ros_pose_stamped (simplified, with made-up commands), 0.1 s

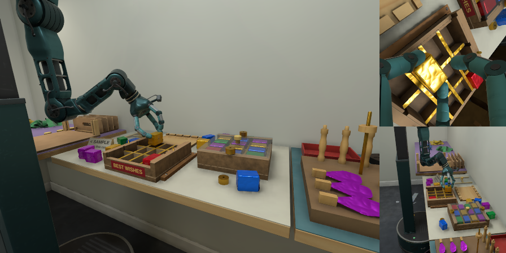R 226 -359 105, -4 -64 -77, -88 -34 33, 46, tips 0 -36 152, 19 11 149, -32 18 152. Base. Camera -318 -777 261, 87 44 -21, 44 -90 -4
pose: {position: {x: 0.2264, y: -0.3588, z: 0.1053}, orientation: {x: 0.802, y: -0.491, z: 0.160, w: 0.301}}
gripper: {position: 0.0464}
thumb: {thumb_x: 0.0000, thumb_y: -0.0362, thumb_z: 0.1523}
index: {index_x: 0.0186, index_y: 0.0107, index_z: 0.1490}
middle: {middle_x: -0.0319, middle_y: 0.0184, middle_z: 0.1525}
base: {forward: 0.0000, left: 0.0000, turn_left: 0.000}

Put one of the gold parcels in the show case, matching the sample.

pose: {position: {x: 0.2270, y: -0.3591, z: 0.1038}, orientation: {x: 0.804, y: -0.486, z: 0.164, w: 0.300}}
gripper: {position: 0.0309}
thumb: {thumb_x: 0.0000, thumb_y: -0.0260, thumb_z: 0.1493}
index: {index_x: 0.0185, index_y: 0.0108, index_z: 0.1487}
middle: {middle_x: -0.0179, middle_y: 0.0104, middle_z: 0.1485}
